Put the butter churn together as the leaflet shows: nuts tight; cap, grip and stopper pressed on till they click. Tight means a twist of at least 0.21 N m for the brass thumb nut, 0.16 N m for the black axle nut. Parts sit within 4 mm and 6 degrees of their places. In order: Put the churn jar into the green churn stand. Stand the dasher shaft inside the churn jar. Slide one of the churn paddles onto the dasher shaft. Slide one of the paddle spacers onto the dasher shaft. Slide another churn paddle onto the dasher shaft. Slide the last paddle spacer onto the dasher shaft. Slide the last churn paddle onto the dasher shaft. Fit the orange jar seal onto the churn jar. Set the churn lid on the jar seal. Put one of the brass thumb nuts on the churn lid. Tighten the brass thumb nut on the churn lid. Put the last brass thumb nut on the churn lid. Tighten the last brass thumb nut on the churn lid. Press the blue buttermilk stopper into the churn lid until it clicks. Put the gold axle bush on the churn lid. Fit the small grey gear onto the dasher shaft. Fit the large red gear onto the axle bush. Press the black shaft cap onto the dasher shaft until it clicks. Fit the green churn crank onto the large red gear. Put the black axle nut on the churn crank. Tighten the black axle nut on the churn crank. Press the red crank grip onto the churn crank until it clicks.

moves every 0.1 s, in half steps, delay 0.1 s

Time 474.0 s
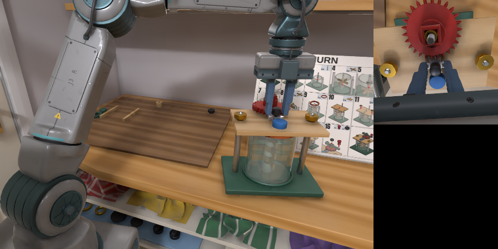C524 R548555382500600500600500494026e460499380

R498474499
R494448504500502500504e498500499
R471434518500504500500
R443436534500504500500
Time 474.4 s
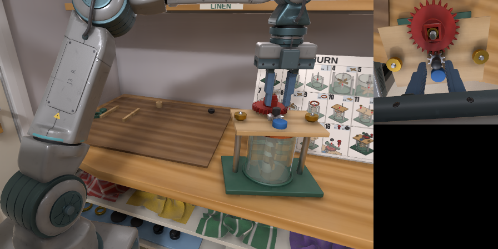C524 R546546384500600500600500493030e458498379

R418452545500506500500
R410474550500506500500
R406496556500506500500e424472456
R404510555500506500500
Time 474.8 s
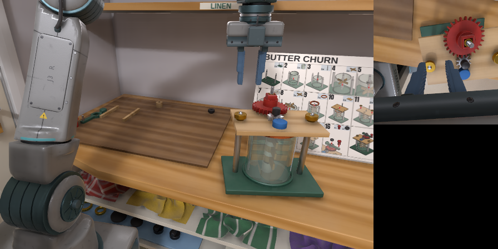C524 R528540394501600500599499489030e443492372

R404522555499508502500
R406528556499508502500
R409534554499506502500
R408536556502506501500
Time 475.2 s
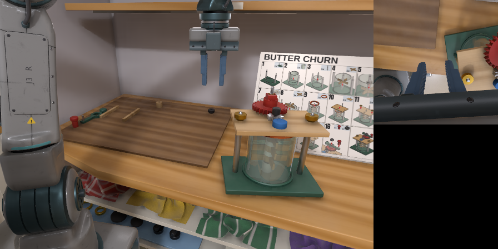C524 R509545405501600499599499484030e436488355

R409538554502506501500
R409538554502506501500
R408540556500506500500
R408540556500506500500
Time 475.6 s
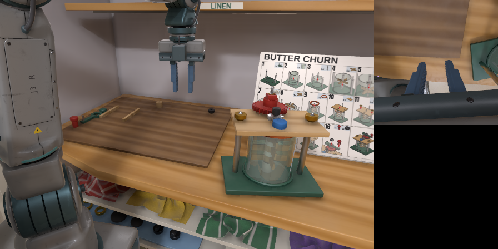C524 R490553416501600500598499480030e441488343

R410540555501508503500
R410538555501508503500
R410538557502506501500
R410538557500506500500
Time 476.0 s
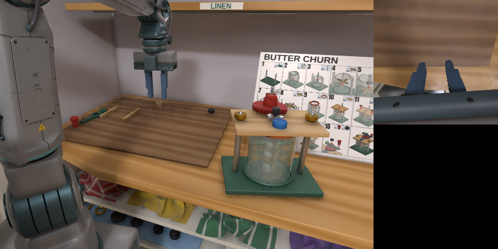C524 R469562429501600500597499474030e437487347

R410536557500506500500
R410534557500506500500
R410532557502506501500
R409530559502506501500
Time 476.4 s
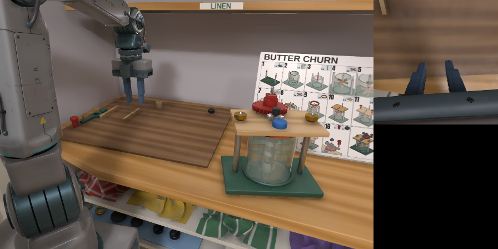C524 R452569439501600500595499470030e430488357

R409530559502506501500e447510554
R407530560502506501500
R407526558502506501500
R409526559500508500500
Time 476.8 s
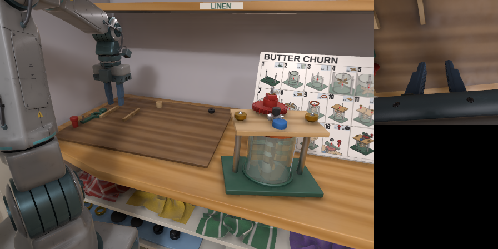C524 R433575451501600500594499466030e419491368

R411524561500508500500
R409526561500506500500
R414526558501506503500
R422524552501506503500
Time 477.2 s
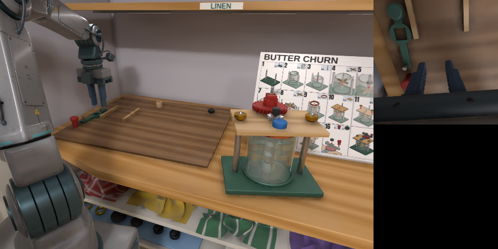C524 R415580463501600499592499461030e408497379

R440520541
R457516528502502501500
R479510514
R492504506
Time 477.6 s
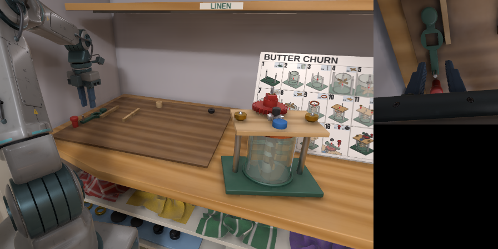C524 R405584470500600500591500459030e402501385

R502498501500500500500
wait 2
R500500500
hold
R500510500
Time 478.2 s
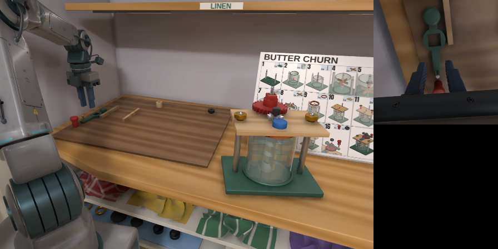C524 R405584470500600500591500459030e402501385

R502528501e490508505
R503544499e487510508
R500550500e488510511
R500542500e492508510
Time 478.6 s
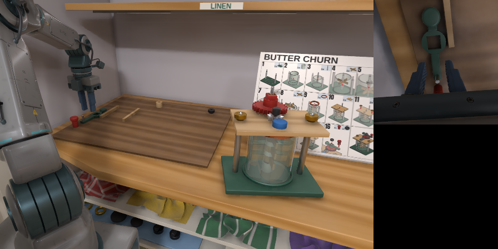C524 R405590470500600500591500459030e400503387

R502532501e493508508
R500520500
hold
hold
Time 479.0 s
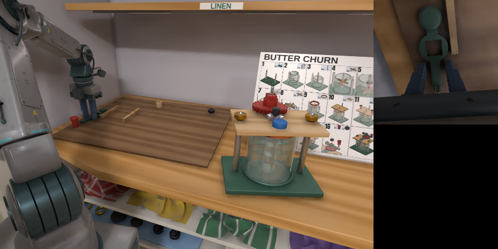C524 R405596470500600500591500459030e399504388

hold
R502500501502500501470
hold
R501500498500500500500
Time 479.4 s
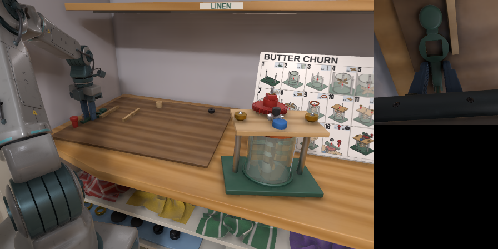C524 R405596470500600500591500459016e400504388

hold
R500492500
R500478500
R500468500
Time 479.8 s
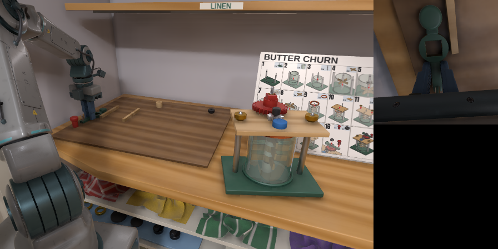C524 R405594470500600500591500459015e400504388

R500468500
R500476500
R500486500
hold
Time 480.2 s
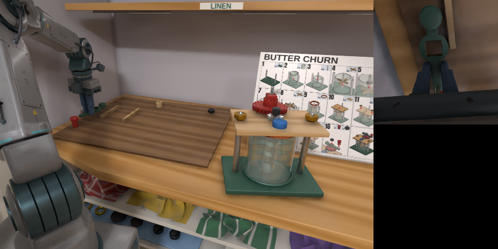C524 R405589470500600500591500459015e401502386

hold
hold
R525490487500490500500
R551480473500480500500
R579470458500472500500
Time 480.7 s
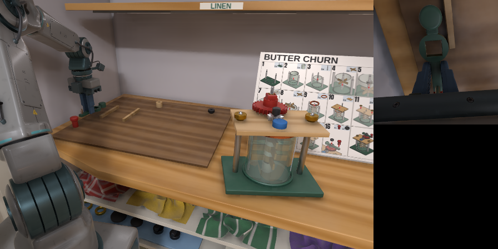C524 R408589468500600500593500463015e404500384

R590466451500466500500
R597462448500462500500
R601460449500460500500
R601460449498460499500
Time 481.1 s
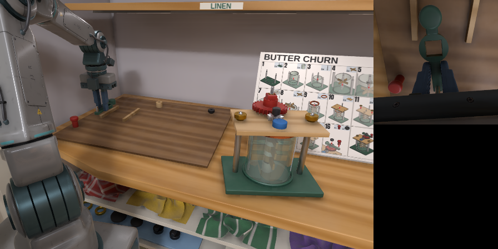C524 R429580457499600501600501491015e417493374

R600460451498462499500
R600460453501462498500
R600460453501462498500
R599458455498462499500
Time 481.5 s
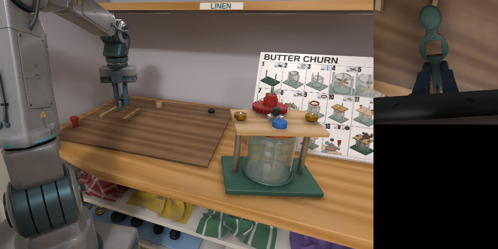C524 R447573448500600501599500515015e427490365

R599456455498462499500
R601456455500462500500
R601456455500460500500
R599456455500460500500
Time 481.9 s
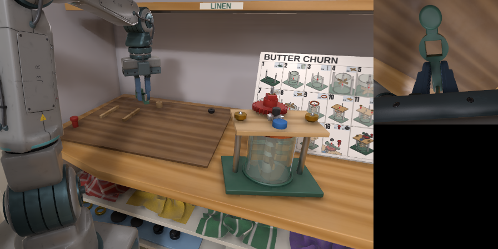C524 R468564439499600500591500542015e432489360

R597456456500462500500
R599456455501462498500
R599456455499462497500e508504520
R598458452498462499500
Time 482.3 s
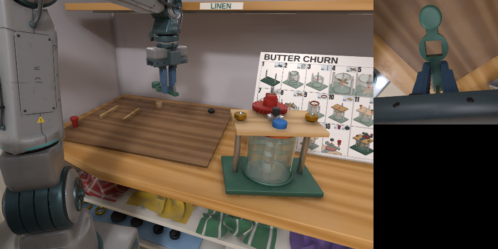C524 R488556430500600500576500565015e435489361

R596458451500460500500
R599460448500460500500
R599460448500460500500
R597464448500462500500
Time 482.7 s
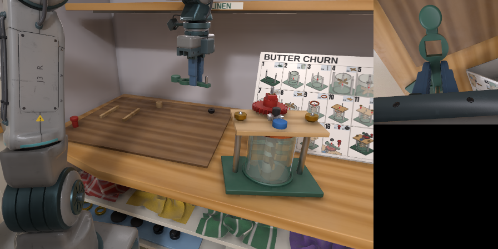C524 R509547420499600500555500584015e439491368

R596466443500462500500
R596470439500460500500
R596476439498460499500
R591484439498462499500
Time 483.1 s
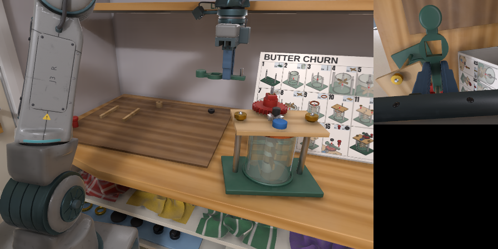C524 R529540408499600500530500596015e451495375

R584492443500466500500e563524519
R566500452501474498500e551520512
R547504467501480498500
R523502482
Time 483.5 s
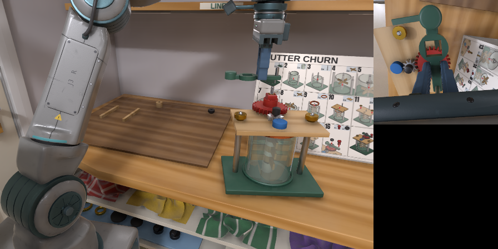C524 R546540397500600500507500600015e462499377

R509500492500496500500
hold
hold
R516500501
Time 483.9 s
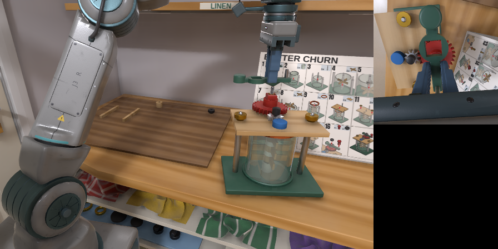C524 R547540396500600500505500600015e463499377

R535502501e542518501
R550506502e554524501
R547510498e551522498
R527522500e527512494
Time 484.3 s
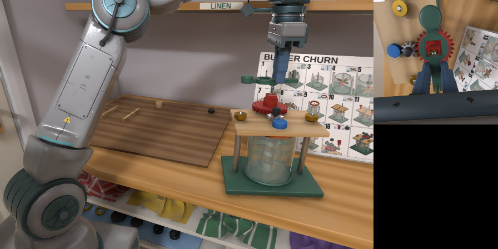C524 R554541396500600500505500600015e472503378

R510536501e504500495
R500534500
R500526500
R500520500
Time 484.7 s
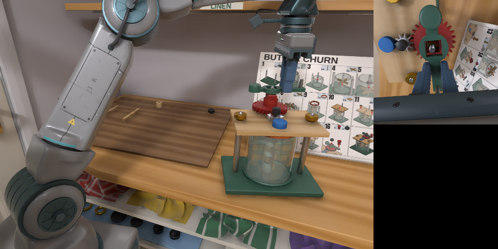C524 R557547396500600500505500600015e472503377

R500520500
R499520502
R499516502
hold
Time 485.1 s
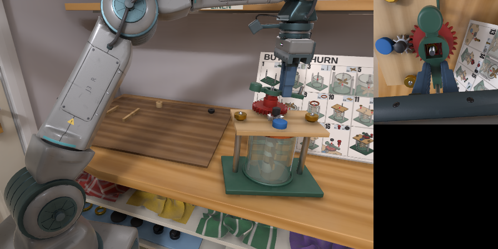C524 R557549396500600500505500600015e472503377

hold
R499494502499500491500
R499492502499498483500
R497490501499498477500
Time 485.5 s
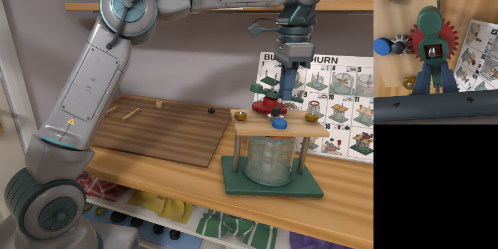C524 R557550396504600499505501600015e468501376

R498490499499500477500
R498490499499500477500
R498490499499500479500
R497492501500500487500
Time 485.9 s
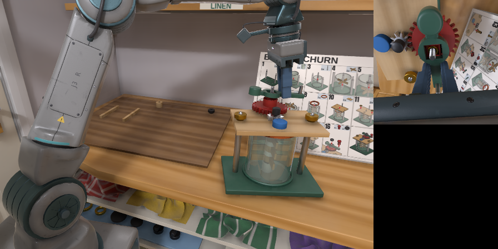C524 R557549396521598499504500600015e459496373

R497496501
R497498501500500500500
hold
hold
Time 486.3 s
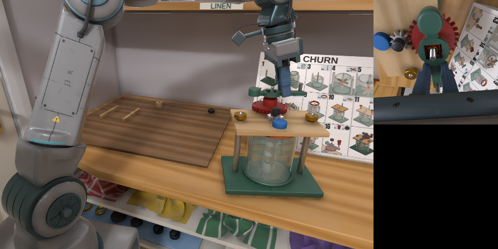C524 R557548396525597499504501600015e457496372

hold
R500498500
R500500500
R500502500
R498504499
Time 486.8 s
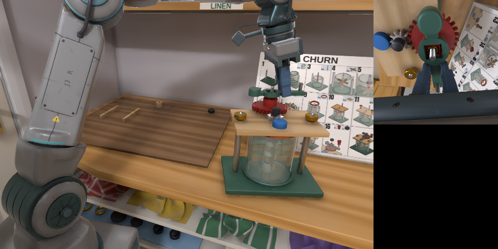C524 R557548396525597499504501600015e458496372

R498506499
R500506500
R499506502
hold
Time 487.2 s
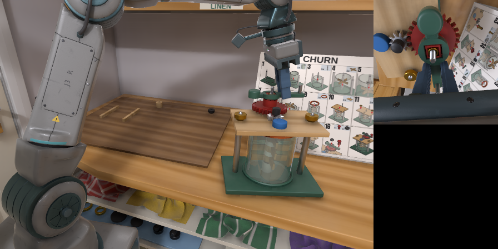C524 R557550396525597499504501600015e458496372

hold
hold
R498502499500500500514
R498502499500500500510
R500500500
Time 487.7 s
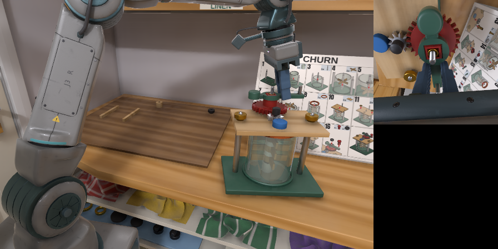C524 R557550396525597499504501600029e457496372

hold
R499486502
R495460503
R480438515501504503515
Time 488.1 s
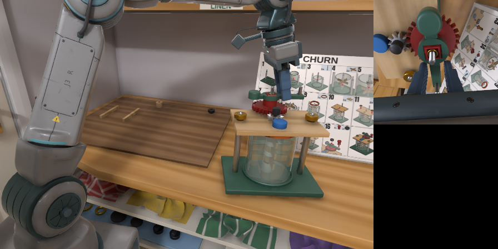C524 R557548396525597499504501600025e458496372

R455432534501506504500
R433448552500506506500
R414478556500506506500
R411518553502506507500
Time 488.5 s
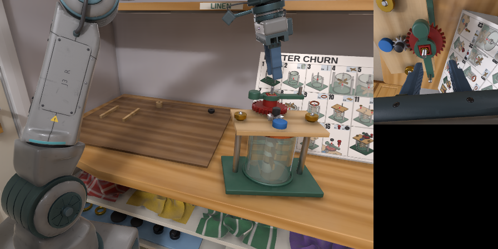C524 R546536404522598498507500600040e452494371

R417550549503506505500
R429574544503506505500
R440586541503506505500
R450592543505506504500e480498504
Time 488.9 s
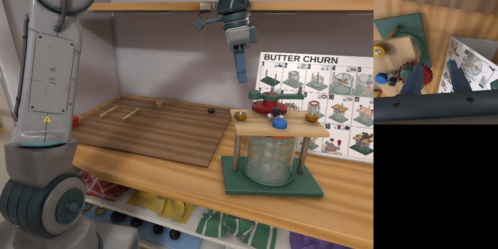C524 R530548413518598499512499599040e445491367

R457596547507506504500
R466596554508506502500
R474592561508506502500
R481586572510506501500
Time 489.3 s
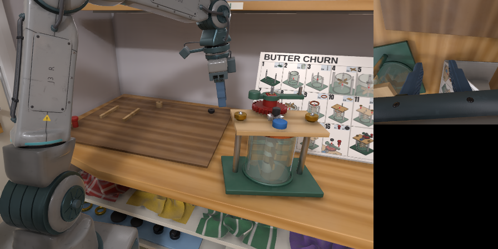C524 R522567423516599502516495599040e443492372

R488578582510506501500
R494566590510504501500
R499554601510504501500
R502540608510506501500
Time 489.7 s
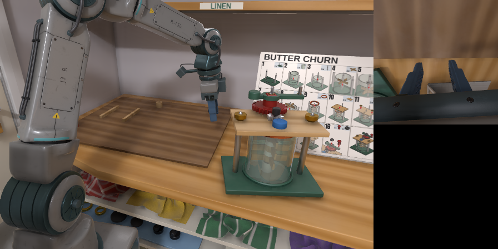C524 R519583441515599508520489597040e446498385

R506528611510506503500e519546578
R508516612504506506500
R507506614502504507500
R509498608497504510500
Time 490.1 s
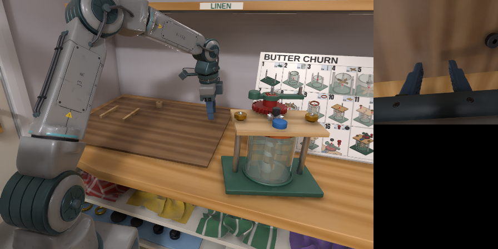C524 R520588464512599511525486596040e451509401

R508492597489506513500
R506492584485506514500
R503496562486504512500
R501496536491502510500
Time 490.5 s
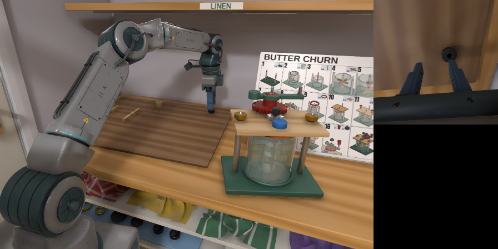C524 R522587483503600503529496596040e463528415

R501496517
R501498504499500502500
hold
hold
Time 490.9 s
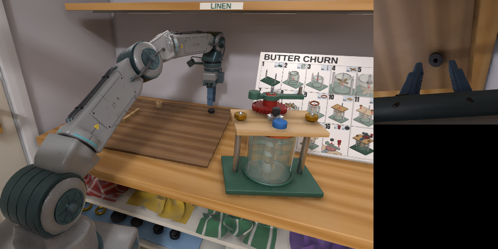C524 R522586486500600500530500595040e467534417

R503522499
R503542499
R503546499
R500532500
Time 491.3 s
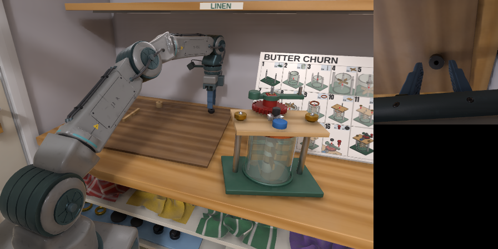C524 R522593486500600500530500595040e466534418

R500516500
R500506500
hold
R500500500500500500460
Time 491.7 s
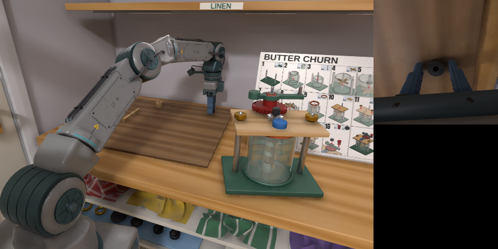C524 R522595486500600500530500595040e466534418

hold
hold
hold
R500498500
R500484500
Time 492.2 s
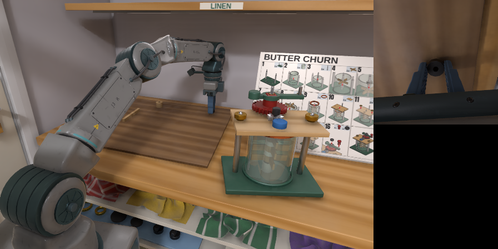C524 R522595486500600500530500595027e466534418

R500472500
R500466500
R498472499
R500484500
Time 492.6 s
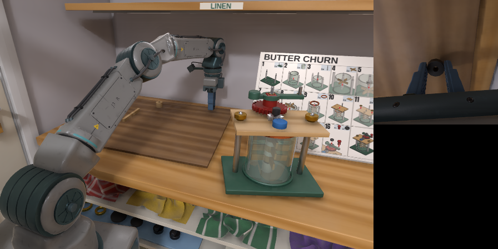C524 R522589486500600500530500595027e467533417

hold
hold
hold
R496498473500502500500e476470490
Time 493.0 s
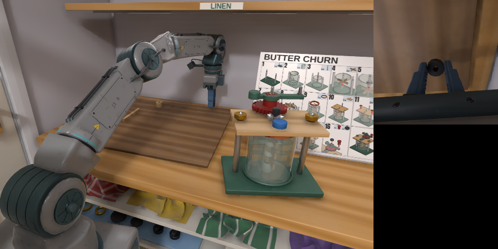C524 R522589486500600500530500595027e467533417

R493498445500504500500
R486496415500506500500
R484498400500508500500
R484498389500508500500
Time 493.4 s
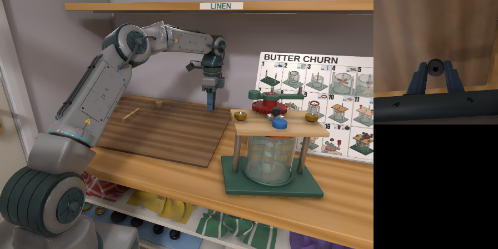C524 R520589471500600500534500594027e458518409

R482496389500508500500
R484492389497508501500e464438436
R485486390497508501500e467446434
R487476393497508501500
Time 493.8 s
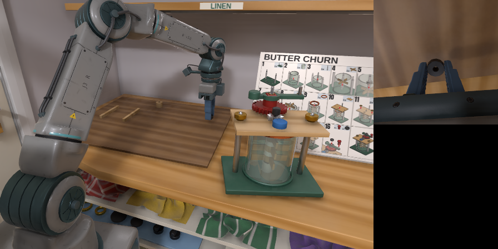C524 R517587448500600500539500592027e450504395

R490466396500510500500
R494452401500510500500
R500438410497508501500
R509424421497508501500
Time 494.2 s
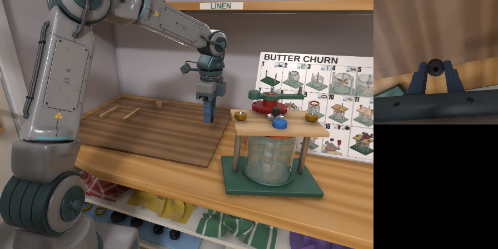C524 R515576426500600500545500589027e446495379

R517416434497508501500
R526410445500510500500
R534406454500510500500
R545408460500508500500
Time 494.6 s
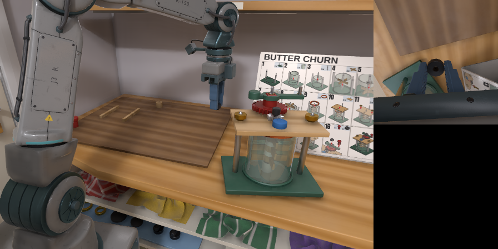C524 R520559416500600501550499586027e445492370

R553412461498508499500
R564422460497508501500
R571432456500508500500e546520532
R576450453500508500500
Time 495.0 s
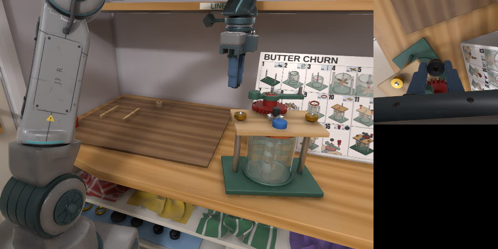C524 R535541406500600500556500583027e452494373

R572466452500508500500
R560484459500506500500
R544494468500504500500
R522500484
